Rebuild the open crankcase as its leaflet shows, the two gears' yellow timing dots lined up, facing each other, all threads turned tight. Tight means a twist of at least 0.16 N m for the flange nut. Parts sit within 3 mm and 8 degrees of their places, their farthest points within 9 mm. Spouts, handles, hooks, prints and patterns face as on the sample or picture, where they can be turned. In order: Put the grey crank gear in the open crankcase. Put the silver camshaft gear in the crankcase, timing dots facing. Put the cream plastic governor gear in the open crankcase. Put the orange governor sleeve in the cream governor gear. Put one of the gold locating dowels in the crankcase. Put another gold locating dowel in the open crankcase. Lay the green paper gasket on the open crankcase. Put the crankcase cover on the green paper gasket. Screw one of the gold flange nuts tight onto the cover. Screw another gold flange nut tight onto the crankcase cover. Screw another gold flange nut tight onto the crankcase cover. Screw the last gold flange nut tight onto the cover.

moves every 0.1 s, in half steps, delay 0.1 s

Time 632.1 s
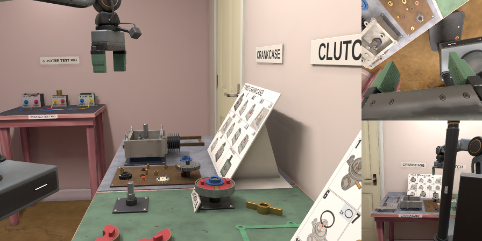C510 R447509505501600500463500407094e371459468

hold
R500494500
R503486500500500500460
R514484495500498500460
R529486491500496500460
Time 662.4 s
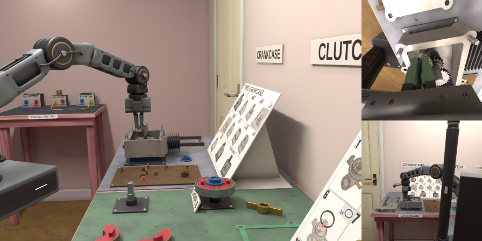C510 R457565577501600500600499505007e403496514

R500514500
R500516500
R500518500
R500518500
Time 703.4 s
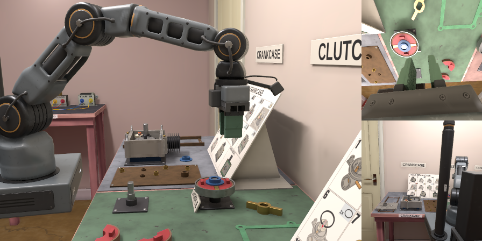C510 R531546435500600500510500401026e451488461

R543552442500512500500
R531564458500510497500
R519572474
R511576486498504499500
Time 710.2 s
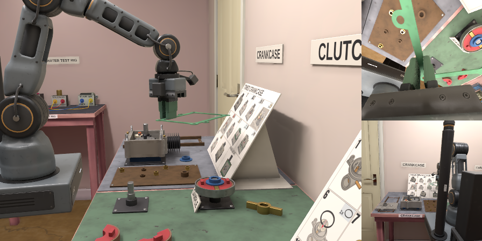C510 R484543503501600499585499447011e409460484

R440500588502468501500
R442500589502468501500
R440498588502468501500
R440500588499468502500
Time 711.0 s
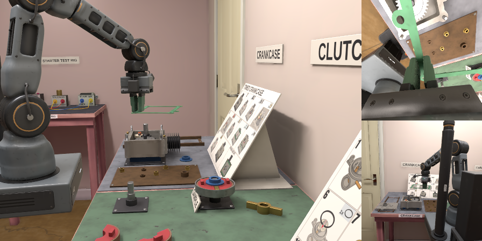C510 R457543541500600499600499492011e401459488

R455502568502476501500
R466512552502482501500
R478526536500488500500
R490544520
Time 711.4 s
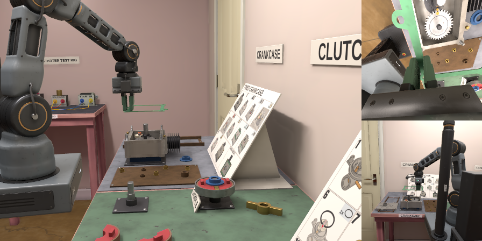C510 R451547551501600499600499504011e402460492

R497560508
R500560503502500501500
R502548501
R500536500
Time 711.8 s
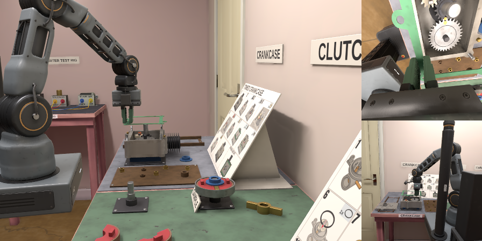C510 R451558551500600500600500505011e406461497

R500524500
R500514500
hold
R501502498
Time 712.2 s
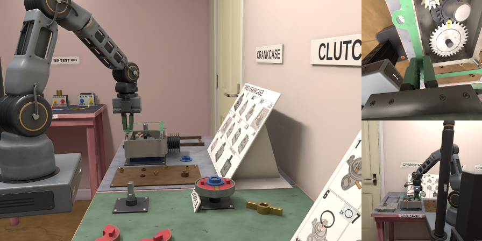C510 R451562551500600500600500505011e408462499

hold
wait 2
R499506502
R499510502
R498512499
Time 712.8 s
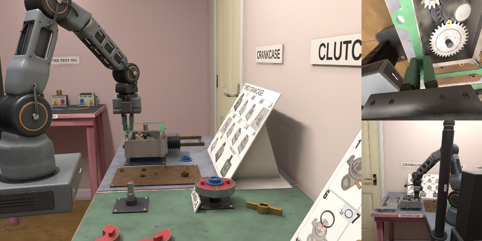C510 R451563552500600500600500505011e408462500

R498512499
R500514500
R502516501
R500516500
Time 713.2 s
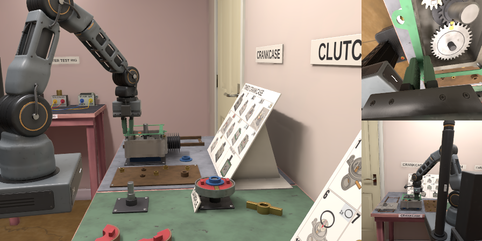C510 R450566552500600500600500505011e409463501

R500514500
R500512500
R500512500
hold
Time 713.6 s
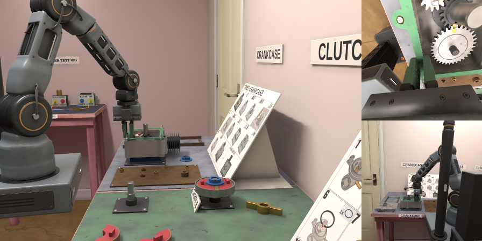C510 R450569552500600500600500505011e411464503

hold
hold
R500500500500500500508
hold
hold
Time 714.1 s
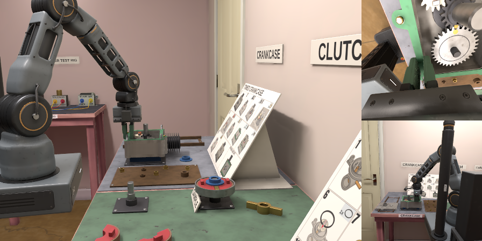C510 R450570552500600500600500505014e411464503

hold
hold
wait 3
R500492500
R500480500500498500500
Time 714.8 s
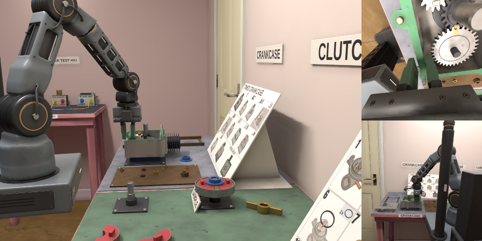C510 R450568552500600500600500505019e410464502

R501462506500494500500
R503450517500490500533
R504454535500478500500
R504466552500466500500
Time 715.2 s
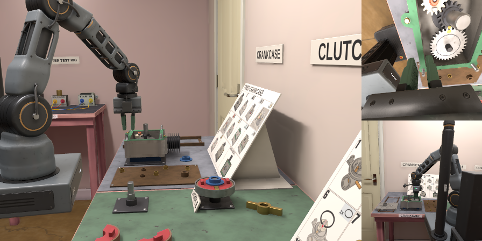C510 R451560556500600500599500514019e408462501

R505480574500454500500
R507492592500444500500
R508500600500438500500
R509502606503434500500
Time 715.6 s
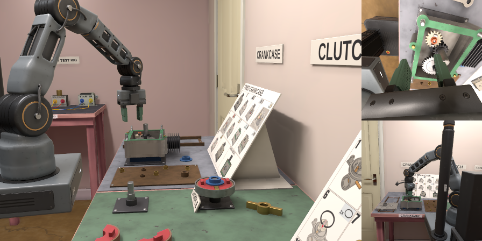C510 R452557574500600499585500552052e412468512

R509500609503430500500
R509500609500432500500
R509502609500432500500
R509504606503432500500
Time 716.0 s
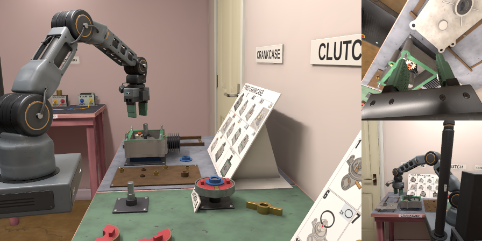C510 R454557601500600500542500591052e417480528

R508510600503436500500
R507520592502444501500
R507538572500454500500
R505556554501466498500
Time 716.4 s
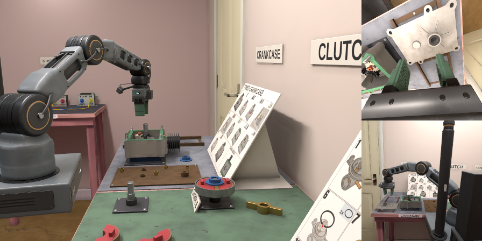C510 R456561618500600500506500600052e420498542

R505560534503480500500
R504556518502490501500
R502542507
R500530503501498498500
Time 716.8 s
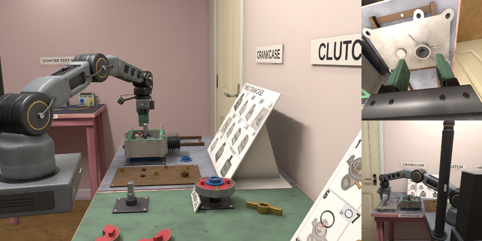C510 R456574623500600500496500600052e422509547

R500516500
R500510500
hold
hold
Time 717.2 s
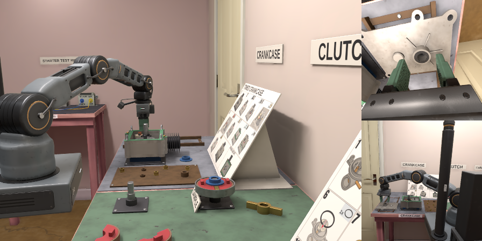C510 R456576623501600501495499600052e422510547

hold
R500504500
R500512500
R500524500
R501532498
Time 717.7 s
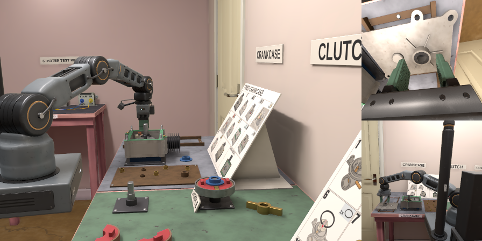C510 R456578623501600501495499600052e422511548

R501528498
R500520500
R500514500
R500508500
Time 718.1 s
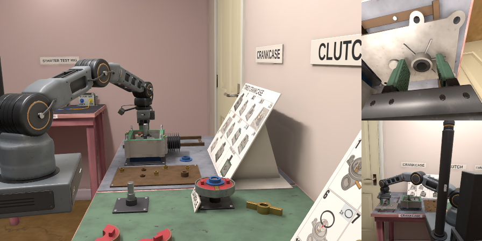C510 R456583623501600501495499600052e422513548

hold
R498500499
R500500500499500502474
R500500500
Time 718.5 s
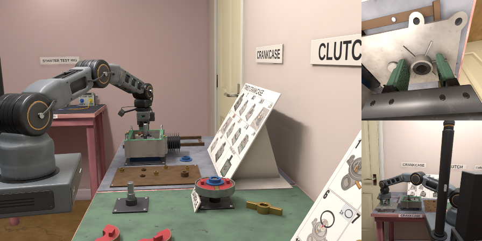C510 R456584623500600500495500600052e422513548

hold
hold
hold
hold
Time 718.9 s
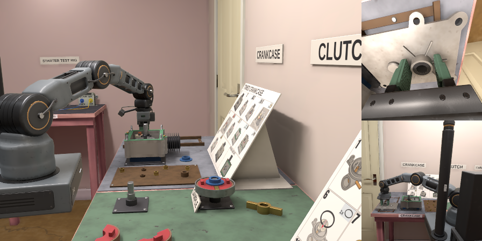C510 R456584623500600500495500600037e423514548

hold
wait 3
R500492500
R500482500
R500464500
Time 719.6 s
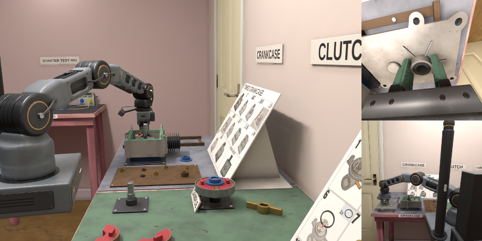C510 R456583623500600500495500600036e422513548

R501448498
R500430497
R500418493
R502416484
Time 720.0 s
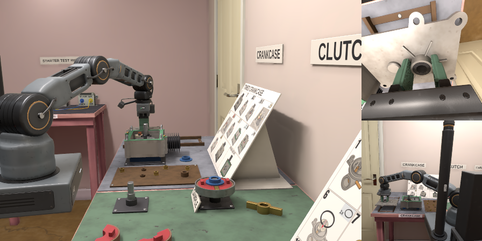C510 R456568623500600500495500600036e422507546

R506422472500500500500
R506432455
R508444439
R511460428
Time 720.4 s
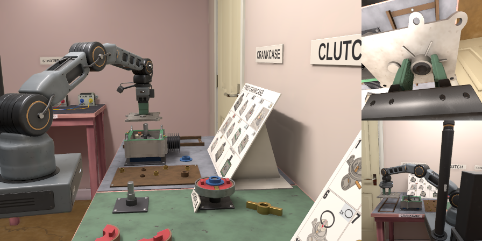C510 R458553613500600501495499600036e420492538

R511476421
R512488417
R513494415
R513498415
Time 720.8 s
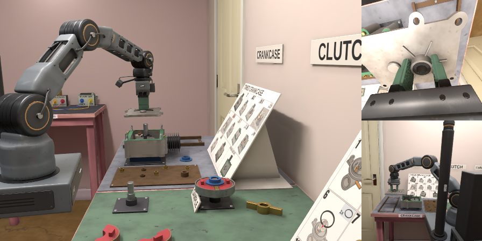C510 R460550597500600501495499600036e419478525

R512498417
R512498417
R511498421
R510502436
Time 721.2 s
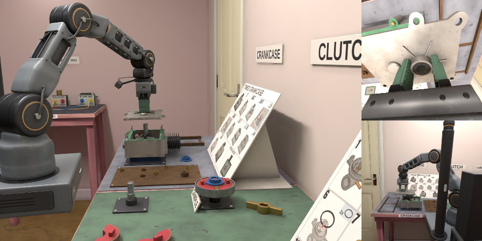C510 R463551577500600501495499600036e416470513

R508506452
R504512471
R502514487
R501512496
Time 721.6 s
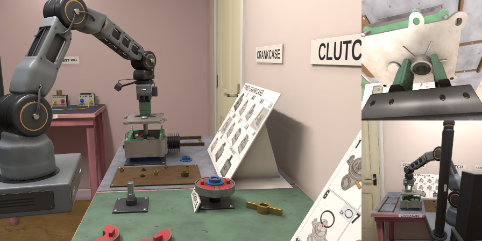C510 R464553570500600501495499600036e416468510

R501508498498500499500
hold
hold
hold
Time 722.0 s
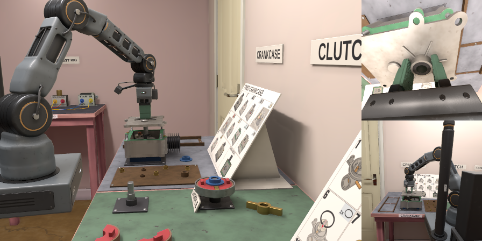C510 R464554570501600500495500600036e416468510

R498504499
R498510499
R500514500
R500514500
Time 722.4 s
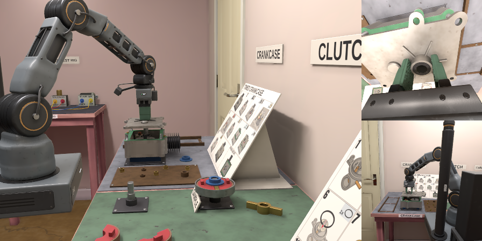C510 R464557570501600500495500600036e417469511

R500516500
R500518500
R500518500
R500518500
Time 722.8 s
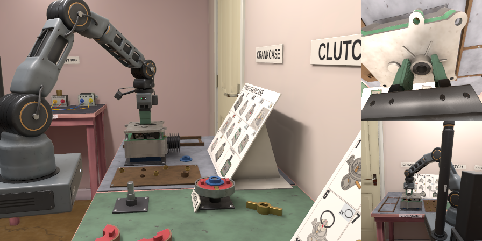C510 R464561570501600500495500600036e418470512

R500518500
R498520499
R498520499
R500518500
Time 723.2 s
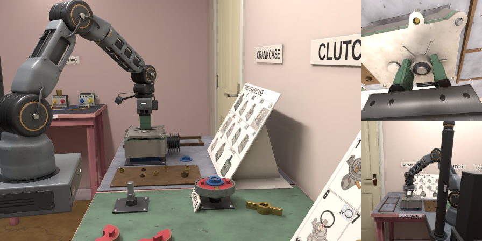C510 R464565570501600500495500600036e419471514

R500518500
R500520500
R500518500
hold
hold
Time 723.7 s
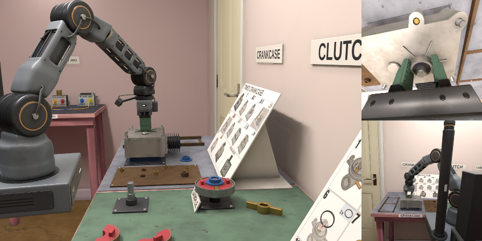C510 R464566570501600500495500600036e419471514

R500514500
R500510500
R500506500
R500502500500500500511
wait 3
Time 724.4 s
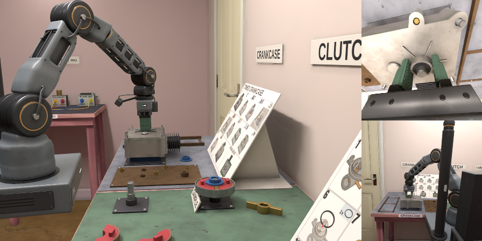C510 R464566570501600500495500600047e419471514

R500500500
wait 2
R500492500
R500482500
R500466500
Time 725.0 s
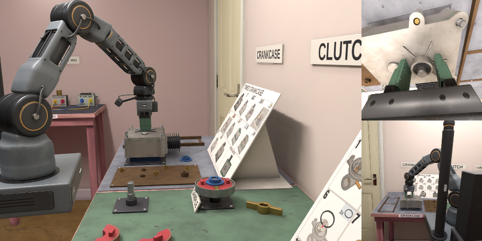C510 R464565570501600500495500600047e419471513

R501454496
R505450486
R512454474500502500478
R522470454499506502500
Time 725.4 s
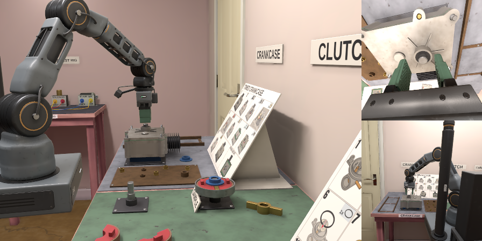C510 R465555568501600500495500600047e416467508

R529488437499506502500
R535498422500506500500
R540500412500508500500
R540502408500510500500
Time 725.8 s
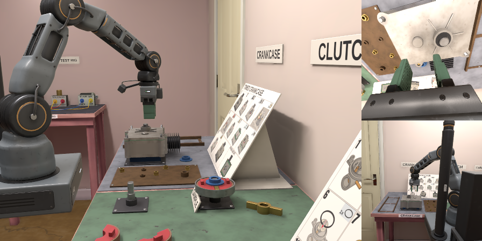C510 R473553550500600500501500600029e416465500

R540506408500508500500
R537520416498508499500
R534536423498508499500
R528550439
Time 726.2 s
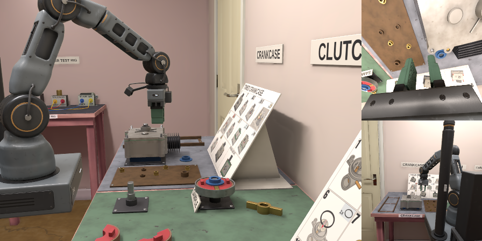C510 R480556533501600500507500600025e418464495

R520560455500502500500
R512568474500502500500
R506568485498502499500
R503560492
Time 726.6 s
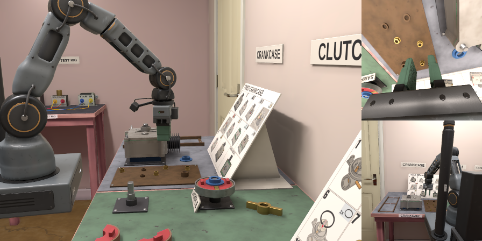C510 R484569525500600500509500600025e425467496

R502550497
R500536500
R500524500
R500514500
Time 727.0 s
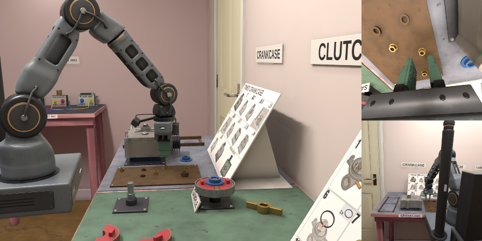C510 R484579524501600500509500600025e430470498

R500508500
hold
hold
hold
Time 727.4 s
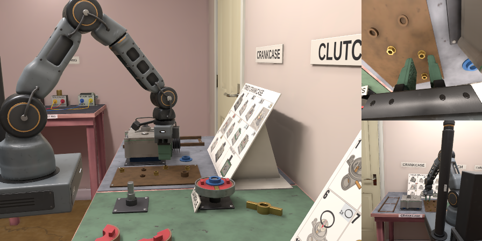C510 R484581524501600500509500600025e431471498

R500506500
R498514499
R498524499500502500500
R500530500
R500528500
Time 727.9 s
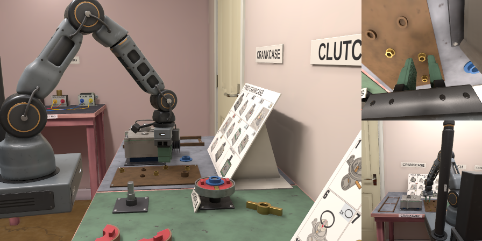C510 R484585524501600500510500600025e433473500

R500520500
R500514500
R500508500
hold
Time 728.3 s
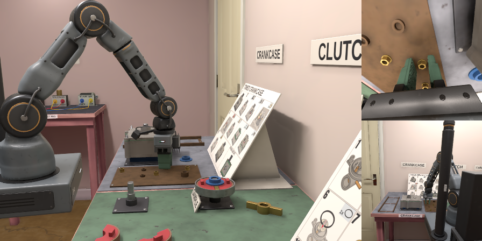C510 R484589524501600500510500599025e435474501

hold
R500500500500500500481
hold
hold
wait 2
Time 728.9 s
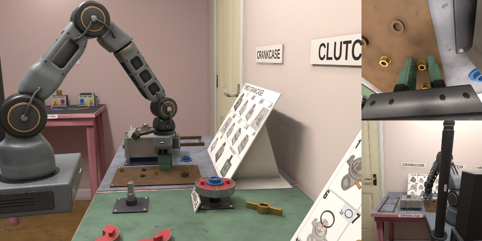C510 R484589524501600500510500599019e435474501

hold
hold
hold
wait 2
R500492500
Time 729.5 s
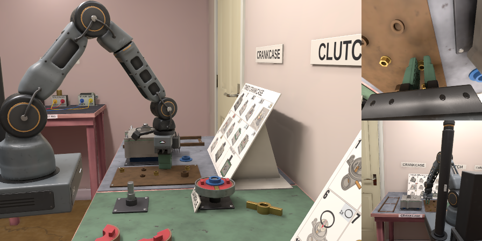C510 R484589524501600500510500599012e435474501

R500482500
R500466500
R500450500
R500432500
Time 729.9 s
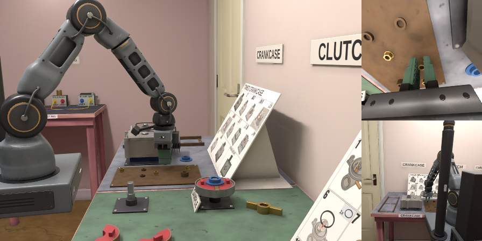C510 R484582524501600500510500599012e431471499

R500420500
R499414504500498500500
R499418512500494500500
R495436526500488500500
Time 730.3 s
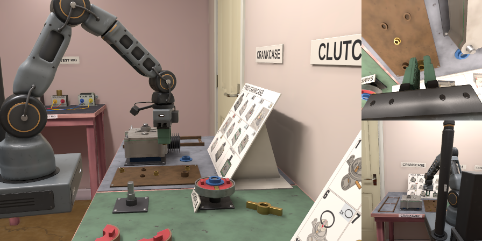C510 R484562526501600500507500600012e422465494

R491456543499482502500
R487476558499474502500
R487492565502470501500
R487504558502474501500
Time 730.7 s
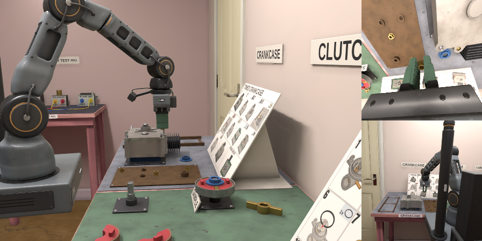C510 R481557539501600500487500599012e420465498

R491510543500482500500
R494514525500490500500
R499516512501494498500
R500514503
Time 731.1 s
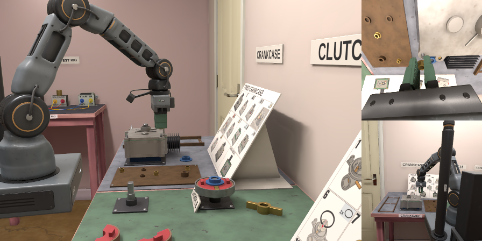C510 R480561544501600500480500598012e421467501

R500510500
hold
hold
hold
R500504500
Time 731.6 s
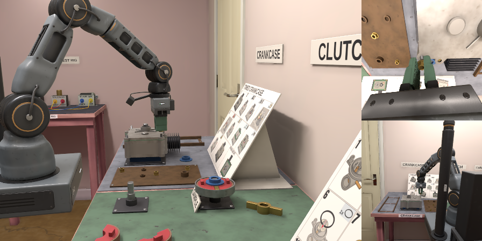C510 R480561544501600500480500598012e421467501

R500510500
R500514500
R500514500
R500514500
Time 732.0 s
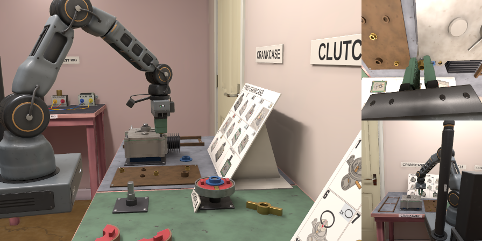C510 R480564544501600500480500598012e423468502

R500512500
hold
hold
R500502500502544501500
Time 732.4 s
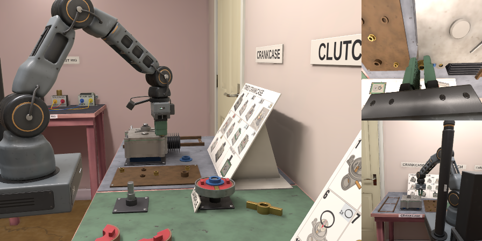C510 R480565544501600500484500599012e423468502

R500502500502588501500
R500500500500604500500
R501500498500606500500
R501500498502606501500
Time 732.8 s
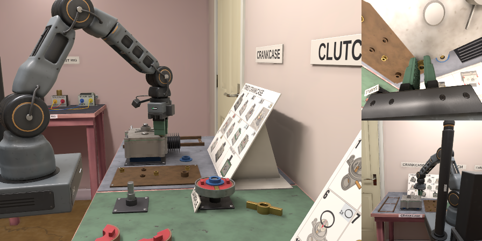C510 R480565544501600500559500581012e423468502

R501500498500604500500
R501500498500604500500
R501500498500604500500
R501500498500604500500
